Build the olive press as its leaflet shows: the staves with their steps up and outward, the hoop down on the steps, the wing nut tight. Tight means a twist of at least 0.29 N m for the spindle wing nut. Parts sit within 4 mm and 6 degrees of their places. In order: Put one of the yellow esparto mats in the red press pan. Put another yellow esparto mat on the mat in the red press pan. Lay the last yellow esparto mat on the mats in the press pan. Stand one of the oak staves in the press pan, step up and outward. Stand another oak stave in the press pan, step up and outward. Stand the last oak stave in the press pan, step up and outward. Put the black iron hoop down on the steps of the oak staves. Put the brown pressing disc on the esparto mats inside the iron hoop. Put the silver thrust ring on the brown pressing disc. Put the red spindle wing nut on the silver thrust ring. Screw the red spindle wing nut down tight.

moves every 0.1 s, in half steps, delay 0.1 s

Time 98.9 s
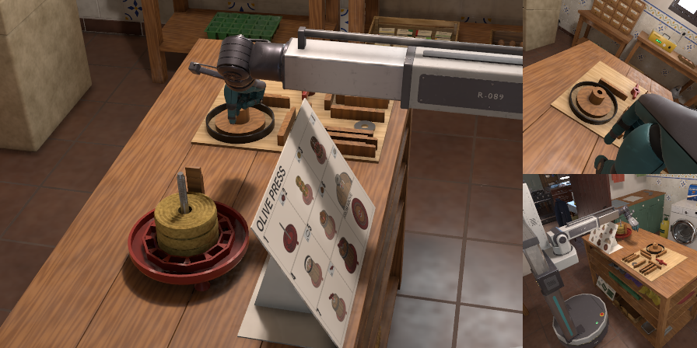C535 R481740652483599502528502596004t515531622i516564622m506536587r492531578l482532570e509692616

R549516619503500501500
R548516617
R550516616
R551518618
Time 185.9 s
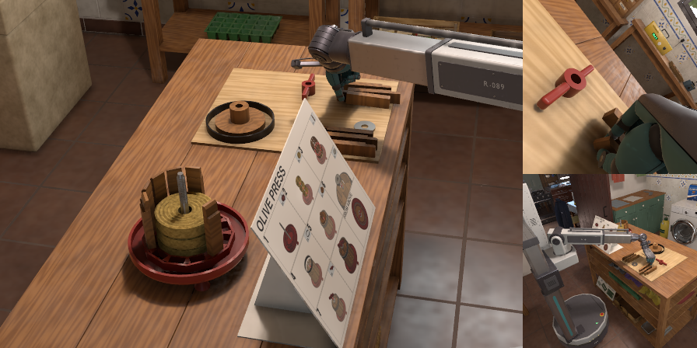C535 R544771719517599496524500597000t516540621i516561622m507532575r492528568l483531559e550718675

R529432491503500510500m500500497r500500497
R535422490505500513500
R538416491503500514500
R536418492503500514500
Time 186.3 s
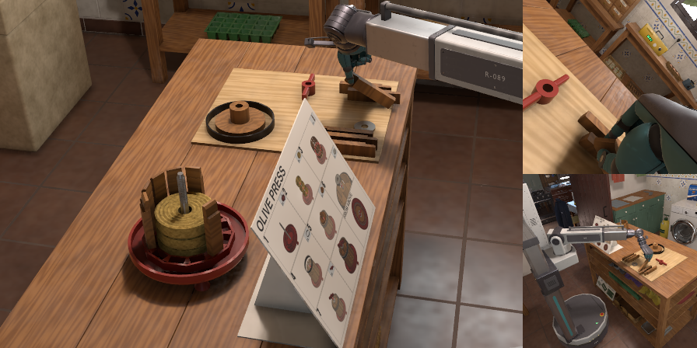C535 R551755717508600498524500597000t515540621i516561622m507532573r492528567l483531559e561704671

R532422492502500512500
R527436495503500510500
R518456495
R510476497501500502500
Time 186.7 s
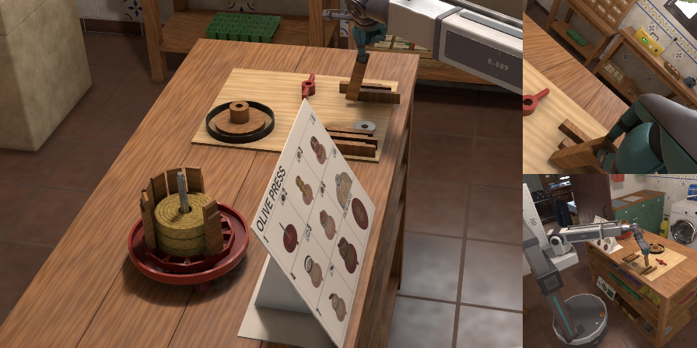C535 R557742715500600500524500597000t515540621i516561622m507532572r492528567l483531559e570693668

hold
R500498500
hold
hold
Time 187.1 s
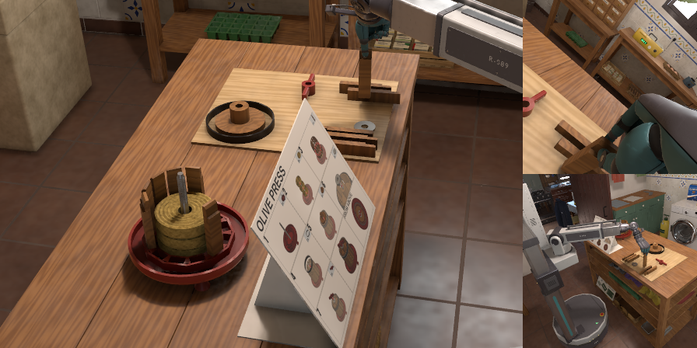C535 R558740715500600500524500597000t515540621i516561622m507532572r492528567l483531559e571692668

R486498487t502506498i500494499r500501498l501500500
R474494469t502507497m500500498r500500497l501500499
R458490448500494500500
R447488431500488500500t501509497i501491498r500500497
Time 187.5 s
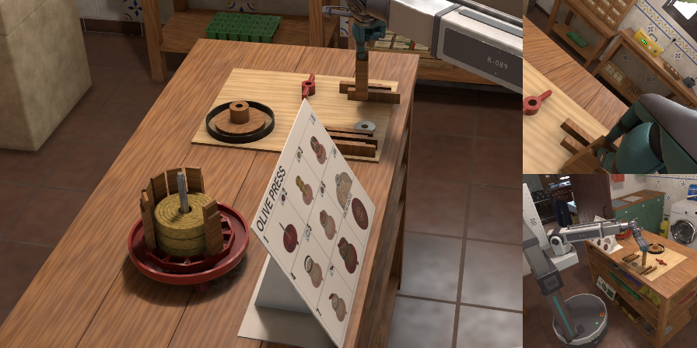C535 R553739709500600500523500597000t516540621i516561622m507532571r492528565l483531557e567691662

R433484414498478501500
R424482402498468501500m500500499
R419482398498462501500t501510496
R419482396499458503500
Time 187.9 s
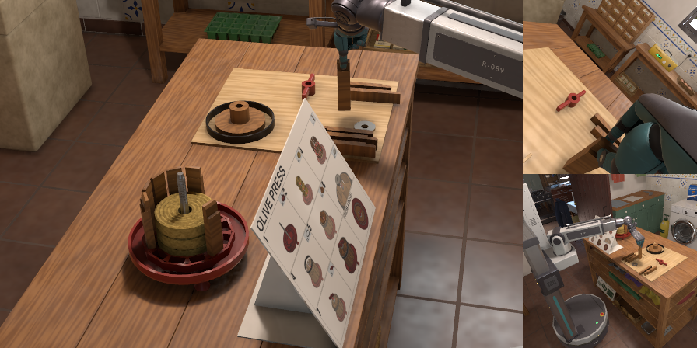C535 R538736689500600500502500600000t516540622i516560622m507533570r492529565l483531557e561688645

R420482395499458503500
R421482397499458503500
R419482398497456504500
R417482397497456504500
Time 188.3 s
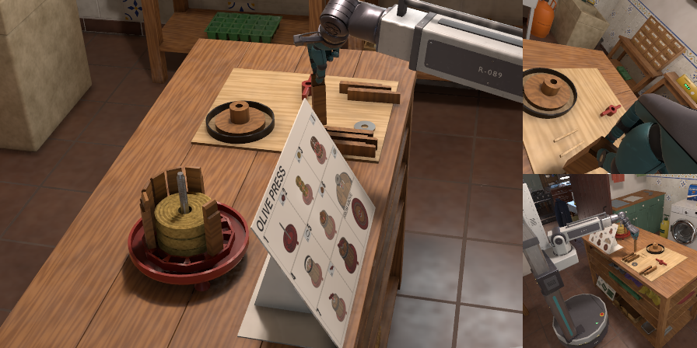C535 R521732667498600500472499596000t516540621i516560622m507533570r492529565l483531557e555685629

R419482396496456502500
R419482398496458502500
R421482397497458504500
R424482393497456504500
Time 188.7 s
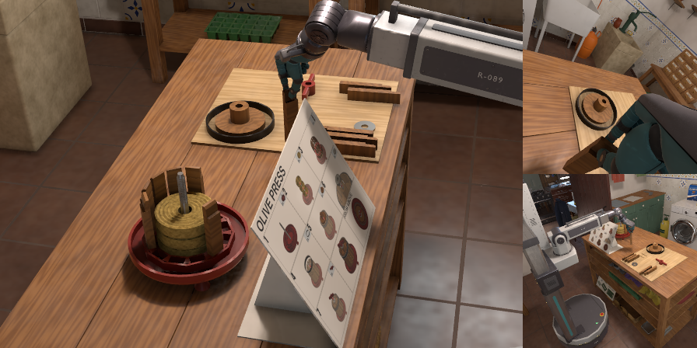C535 R505728645498600499444500583000t516540621i516560622m507533570r492529565l483531557e548682615

R429482391496456502500
R434480388496456502500
R442480386496458502500
R449480382496458502500
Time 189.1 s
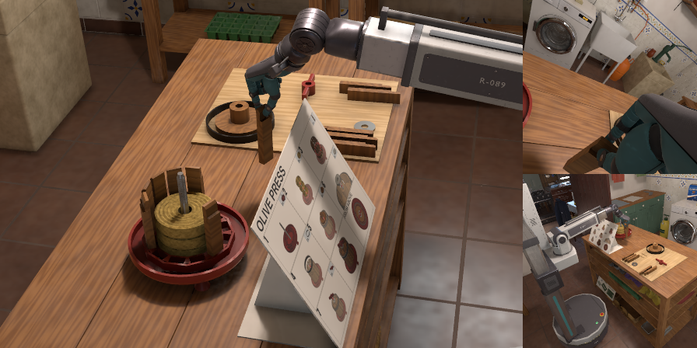C535 R491724620498600497421500561000t516540621i516560622m507533570r492529565l483531557e541678602

R455480379496456502500
R456480378496456502500
R456484378496462502500
R457490380496468502500
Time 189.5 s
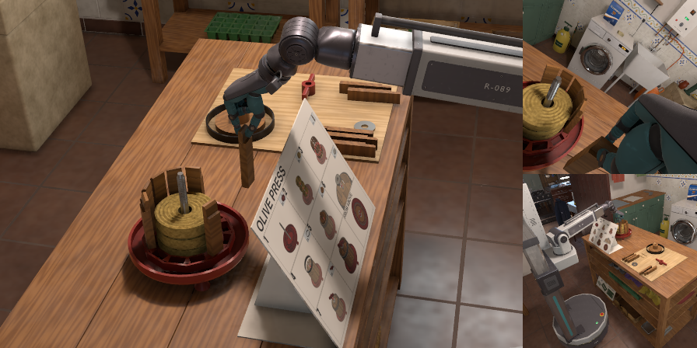C535 R482720594499600496406500535000t516540621i516560622m507533570r492529565l483531557e535675588

R462508393496478502500
R470528412498488501500
R480542443498494501500
R489546472
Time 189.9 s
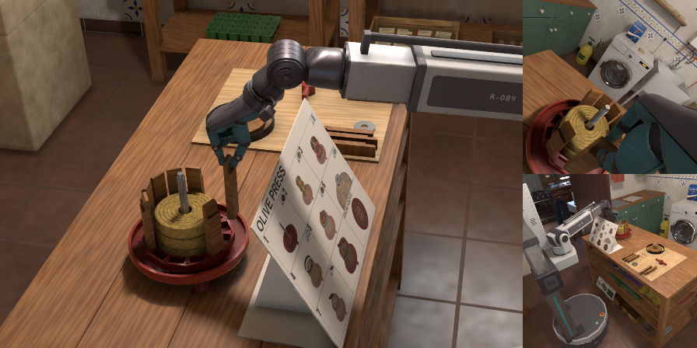C535 R476725575499600496403500525000t516540621i516560622m507533570r492529565l483531557e530679575

R495540491
R497530499
R498516501
Rt501511496i501493498
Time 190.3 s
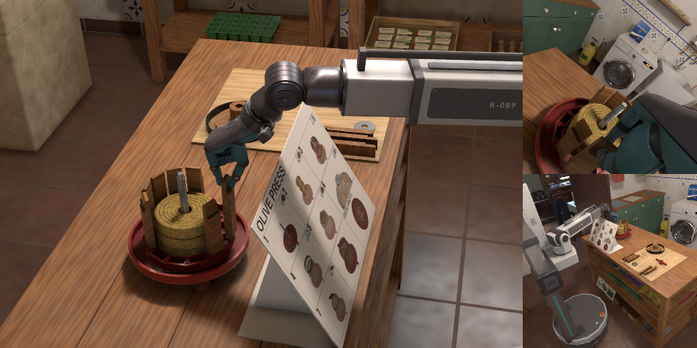C535 R476732573498600495403500524000t516540621i516560622m507533570r492529565l483531557e529685573

hold
hold
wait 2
R500498504
hold
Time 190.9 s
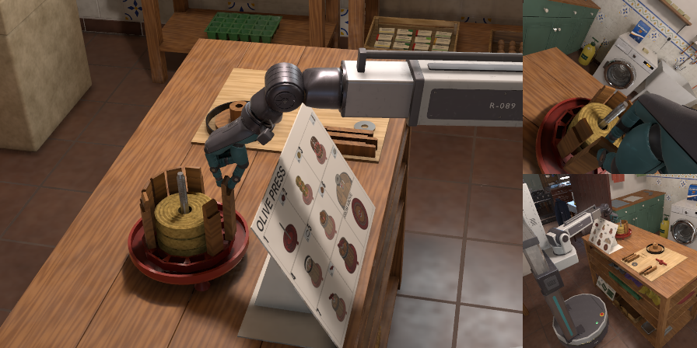C535 R476732573498600495403500524000t516540622i516560622m507533570r492529565l483531557e529685574

R500500504
hold
hold
hold
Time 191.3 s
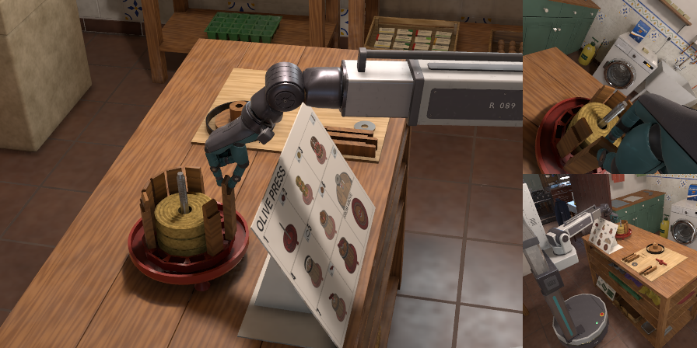C535 R476732574498600495403500524000t516540622i516560622m507533570r492529565l483531557e529685574

R496502505
R492504507
R490504507500498500500
R490504507
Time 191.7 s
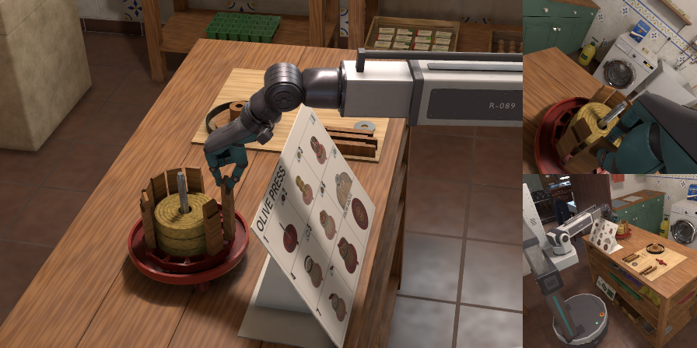C535 R475732574498600495403500524000t516540622i516560622m507533570r492529565l483531557e528685574

R490504507
R490504507500498500500
R492506507
R496508505
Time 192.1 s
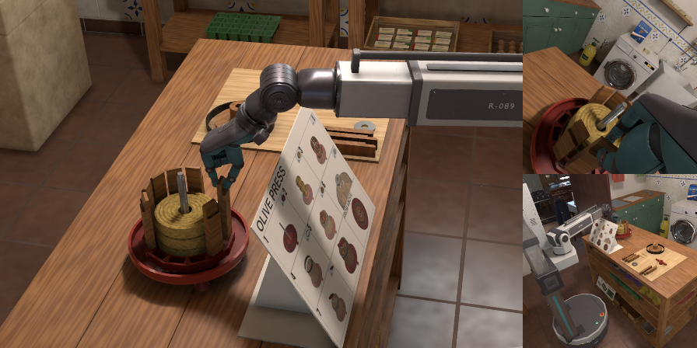C535 R473733575498600495403500523000t516540622i516560622m507533570r492529565l483531557e526686576

R497510504
R499512503
R498512501
R498510501
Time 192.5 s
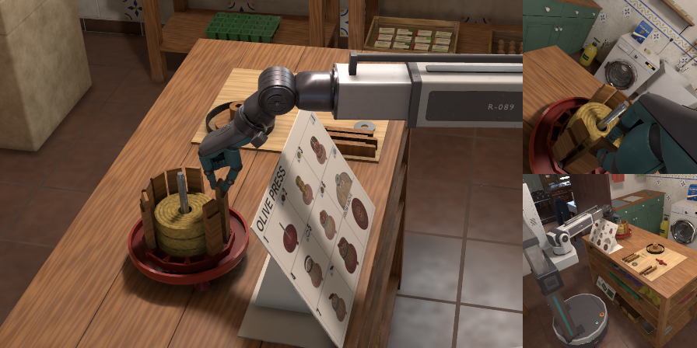C535 R472735576498600495403500523000t516540622i516560622m507533570r492529565l483531557e526688576

R498510501
R500510500
R500510500502500499500
R498510501
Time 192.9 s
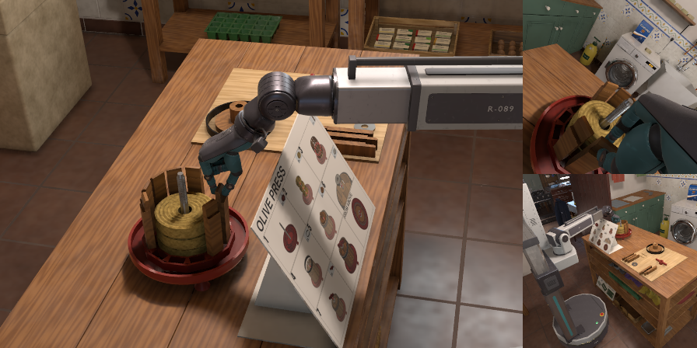C535 R472738575498600495403500523000t516540622i516560622m507533570r492529565l483531557e526690575

R498510501
R501510502
R501506502
hold
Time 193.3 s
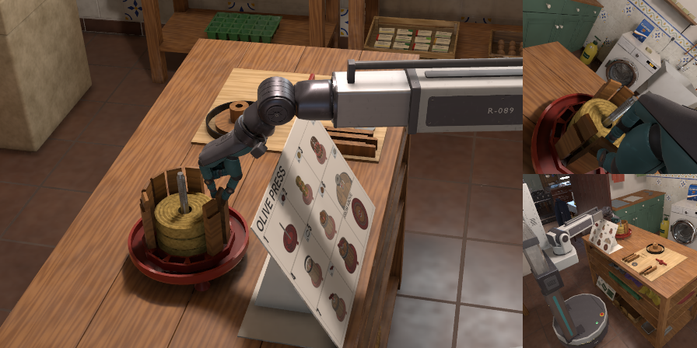C535 R472740575499600496403500523000t516540621i516560622m507533570r492529565l483531557e526691575

hold
Rt501509497i501495499
Rt500503499i500498500r500500499l501500500
Rt500499500i500501500r500500499l501500500
Rr499500500l500500501
Rt500499500r499500500l500500501
Rt500499500i500501500r500500499
Rt500497500i499503501r500500499
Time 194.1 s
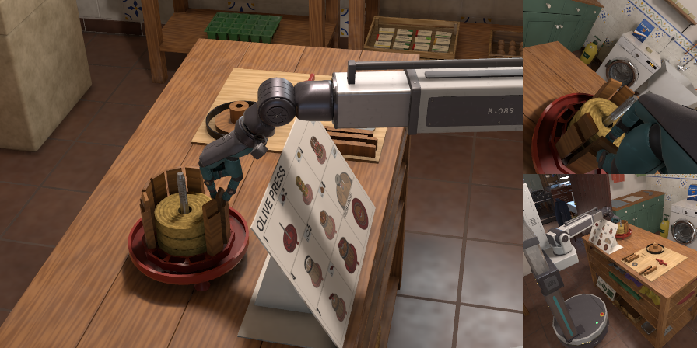C535 R472740575499600496403500523000t515538622i516562622m507533570r492528565l483531557e526691575

Rt500495500i499505501
Rt500495500i499503501m500500503r500500502l500500502
R499500503t500496500i500501500m500502506r500501506l499501505
Rt500497500i500499500m500502508l500500506
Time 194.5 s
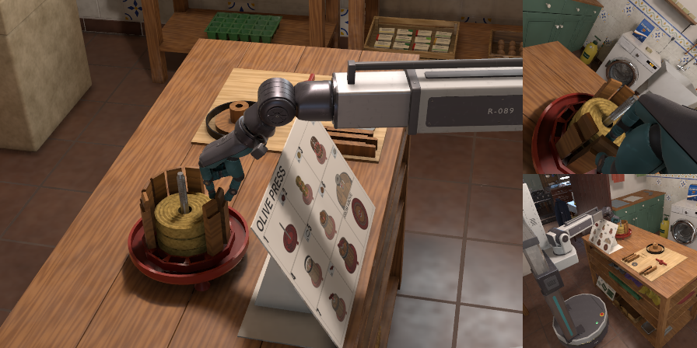C535 R472740575499600496403500523001t515533622i515566623m507533572r492528566l483531558e526691575

Rm500500509l500501509
Ri500499500m500502509r499502507l500501508
Rl500500505
Rm499502505r499501503l500500504
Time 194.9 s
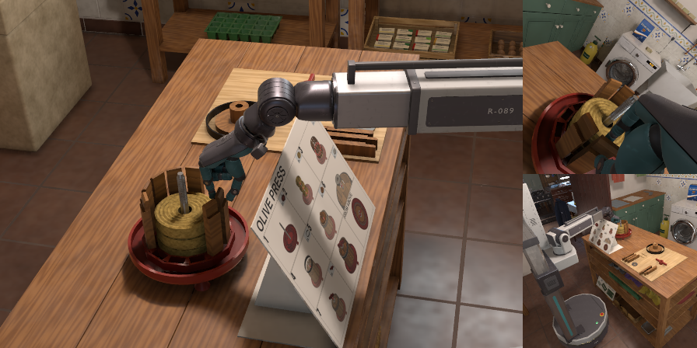C535 R472740575499600496403500523003t515531622i515565623m507535583r492530575l482532567e526691575

R499498503r500501502l500501502
R499482503l500501502
R499468507
R502464529
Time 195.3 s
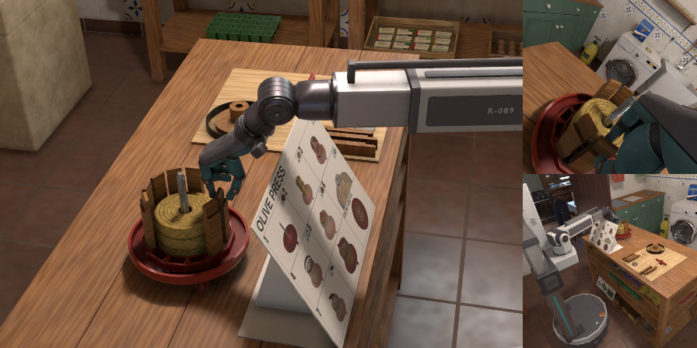C535 R472737575499600496403500523004t515531622i515564623m506536586r492532578l482532570e526689575

R504470557500502500500
R508488594500508500500
R509506621500516500500
R509518634498524501500
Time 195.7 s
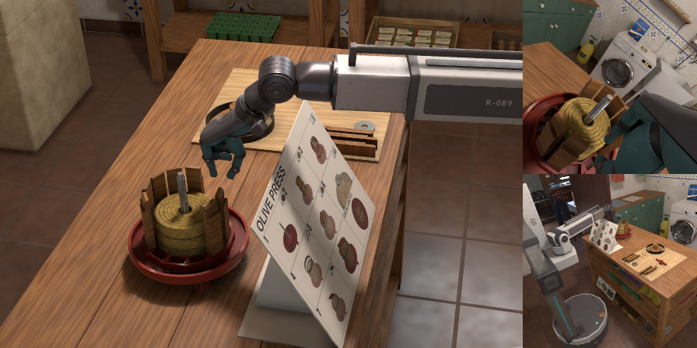C535 R473733589499600496404500527004t515531622i515564623m506536586r492532578l482532570e527686588

R512522635498532501500
R515522636498536501500
R518522634498538501500
R532522630498540501500
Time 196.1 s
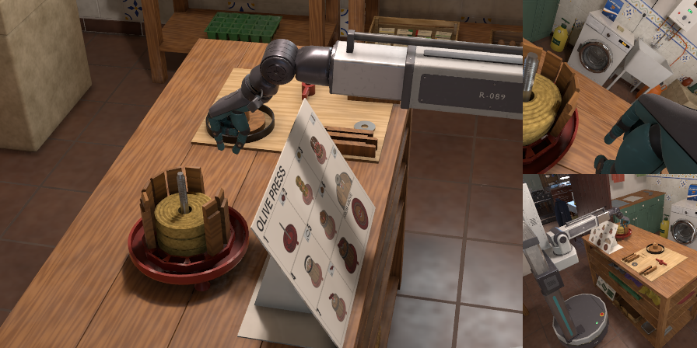C535 R476737618497600494412500548004t515531622i515564623m506536586r492532578l482532570e528690607

R547522625498540501500
R568520613499540503500
R583520603501540502500
R596518593501538502500
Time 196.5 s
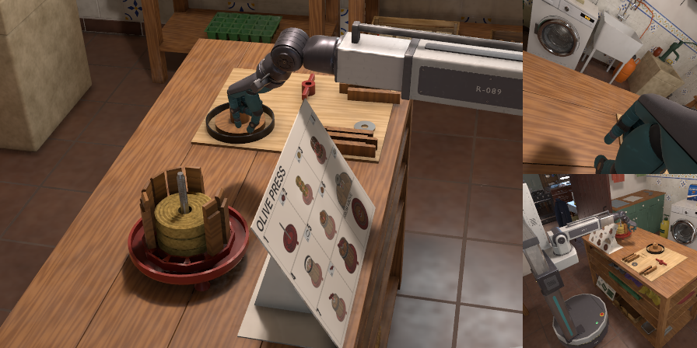C535 R488742643493600493429500571004t515531622i515564623m506536586r492532578l482532570e538694621

R602518588498538501500
R607518583498540501500
R606518581500540500500
R606518581501540502500
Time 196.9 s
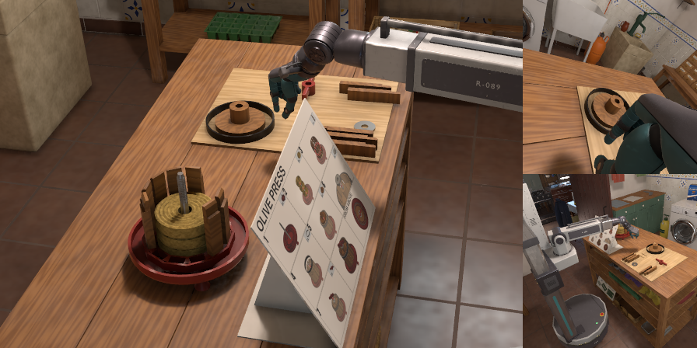C535 R509745661490599494452500588004t515531622i515564623m506536586r492532578l482532570e555697631

R605518584501540502500
R605520584500540500500
R604520582500538500500
R604518582501538502500
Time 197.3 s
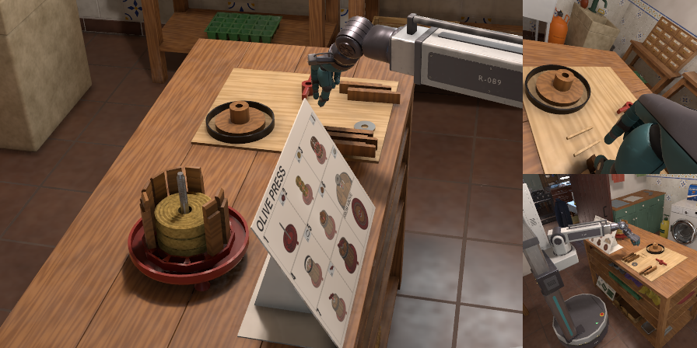C535 R532749679486599496479501598004t515531622i515564623m506536586r492532578l482532570e569700640

R606518581501540502500
R606518581501540502500
R604518582501538502500
R602520583503534501500
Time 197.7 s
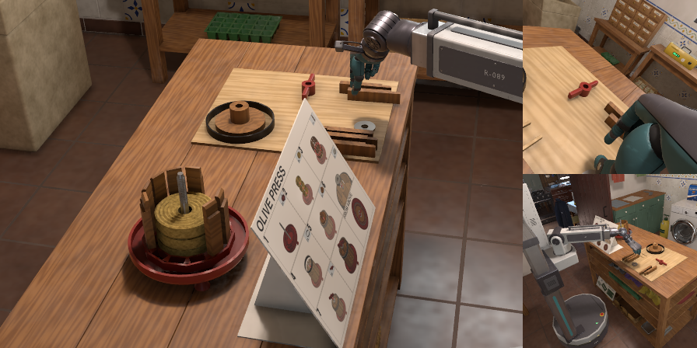C535 R554753697483599500506501600004t515531622i515564623m506536586r492532578l482532570e583703652

R599524581502528499500
R585532568502518499500
R567538552502510499500
R541540533
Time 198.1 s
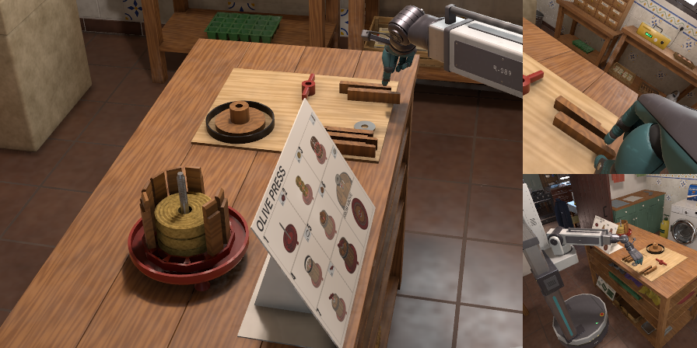C535 R574759712482598503523501597004t515531622i515564623m506536586r492532578l482532570e594708663

R519534517501502497500
R506520506
hold
hold
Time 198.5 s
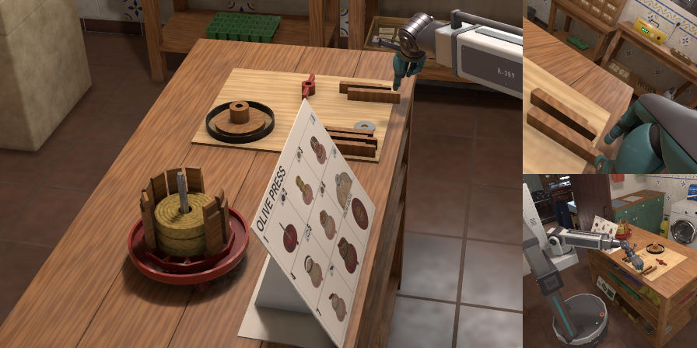C535 R578765716483598504524500597004t515531622i515564623m506536586r492532578l482532570e596712664

hold
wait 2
R496500497
hold
hold
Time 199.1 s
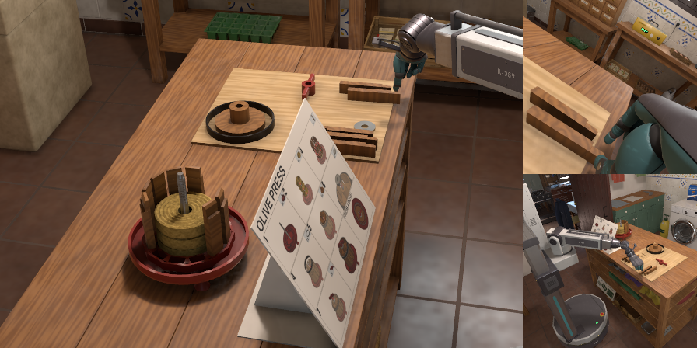C535 R578764715483599504524500597004t515531622i515564623m506536586r492532578l482532570e595712664

hold
R496516502
R493530504
R493536504
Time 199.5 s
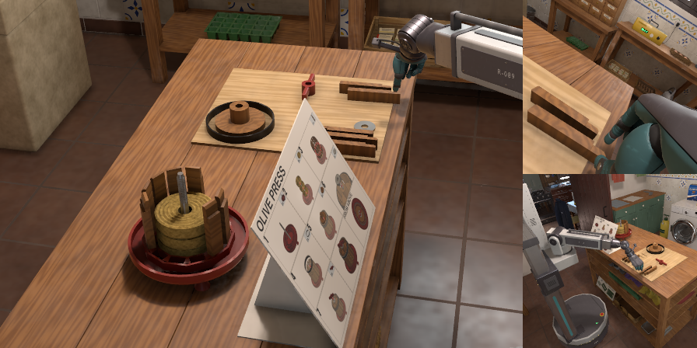C535 R578767715483599504524500597004t515531622i515564623m506536586r492532578l482532570e595715665

R492536502t500501500i500498500
R494534501t500505500i501495499
R494528501
R496516500t500504500
